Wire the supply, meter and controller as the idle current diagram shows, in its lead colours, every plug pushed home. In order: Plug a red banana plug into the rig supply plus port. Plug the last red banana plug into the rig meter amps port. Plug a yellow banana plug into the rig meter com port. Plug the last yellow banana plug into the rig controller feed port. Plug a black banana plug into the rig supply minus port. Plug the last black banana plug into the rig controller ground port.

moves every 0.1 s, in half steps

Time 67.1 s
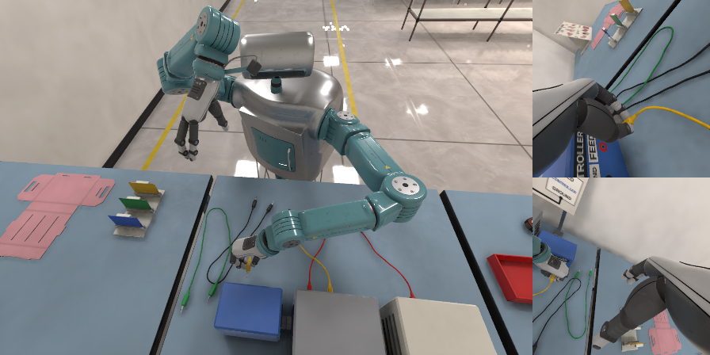C550 R460591356500600500442500418096t515488623i521606624m504606625e429582418 L479668312498599486599500489007t515464624i521441625m505441625e572619332

L526500491 B499498488
L521500493500496500500 B499499491
L513500494 B500499495
hold
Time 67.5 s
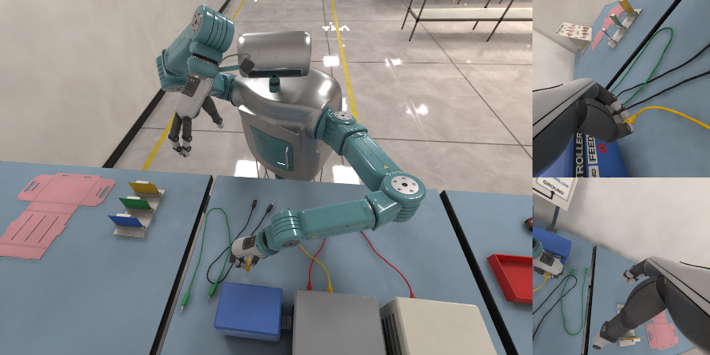C550 R456591359500600500440500420096t515488623i521606624m504606625e427582421 L478668313498599486599500489007t515464624i521441625m505441625e572619332

hold
hold
Lt501479492m500508496
hold
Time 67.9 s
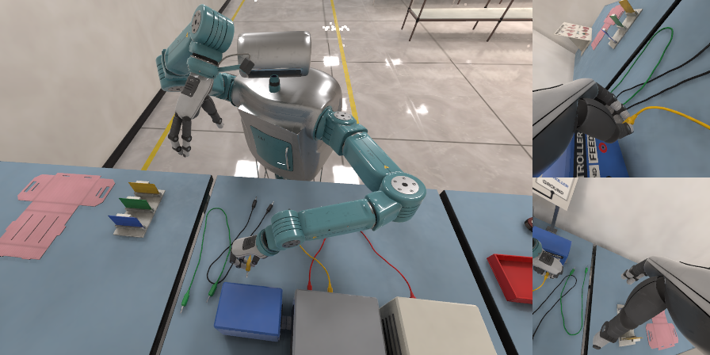C550 R456591359500600500440500420096t515488623i521606624m504606625e427582421 L479668312498599486599500489007t515464624i521442625m505441625e572619332

hold
L497500484
L496498467e486488497
L495498465502502499500e484482498
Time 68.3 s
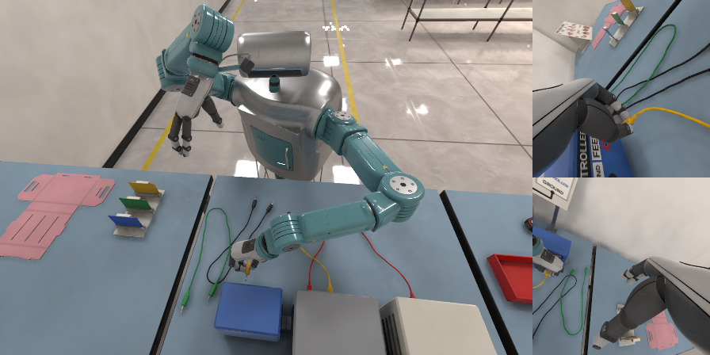C550 R456591359500600500440500420096t515488623i521606624m504606625e427582421 L478668310498599486599500489007t514464624i521442625m504441625e570618332

L495498474e486490497
L497500479e488492499
L499502483e491490500
L498498486
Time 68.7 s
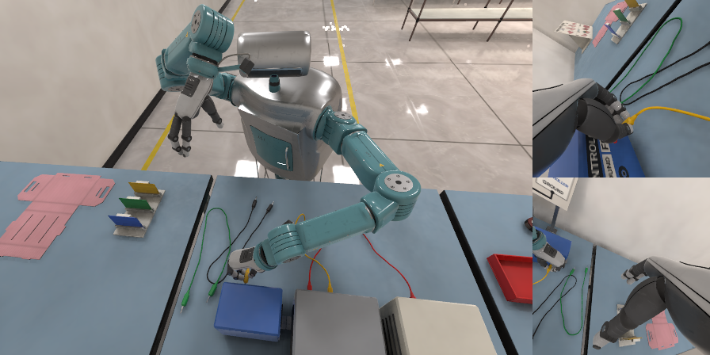C550 R456591359500600500440500420096t515488623i521606624m504606625e427582421 L477668304499599487599500488007t514464624i521442625m504441625e568615331

L498500486
L498500490
hold
hold
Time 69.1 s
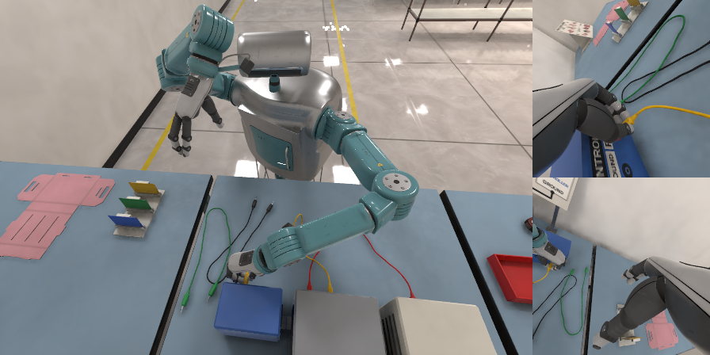C550 R456591359500600500440500420096t515488623i521606624m504606625e427582421 L477668303499599487599500488007t515464624i521442625m504441625e567615331

L499500492t503470486i499519491m500510495e496494500
L500500485500502500500t503468485i499521491m500511495e494490501
L500500480498506501500t503468484i499521490e491492500
L500502480498508501500e490500498
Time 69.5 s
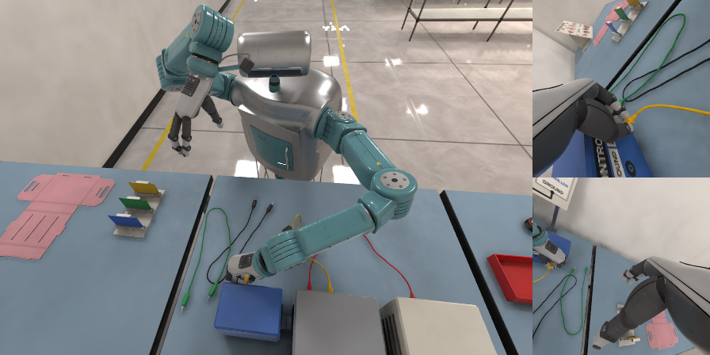C550 R456591359500600500440500420096t515488623i521606624m504606625e427582421 L477668301499599487599500487007t515463624i520442625m503441625e565614331

L503502481498506501500e490498498
L502502479500504500500e491496500
L499500478e492492501
L499502478498500501500e491494500
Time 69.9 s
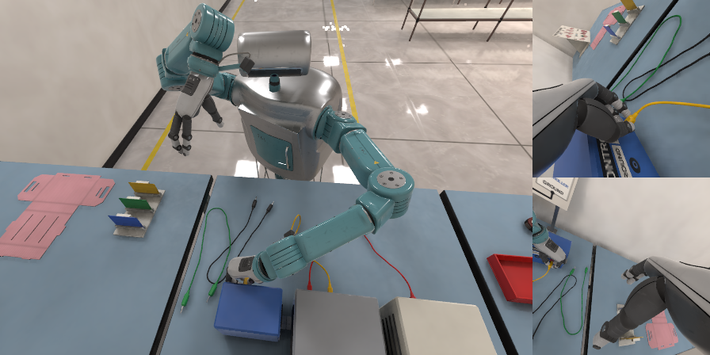C550 R456590359500600500440500420096t515488623i521606624m504606625e427582421 L477668299498599488598500482006t518463624i524441625m503442625e564613331

L501502478t498469485i496522490e493496499
L502502484e496494500
L500502489498494501500e498490501
L498502495498490501500t502468484e502482504
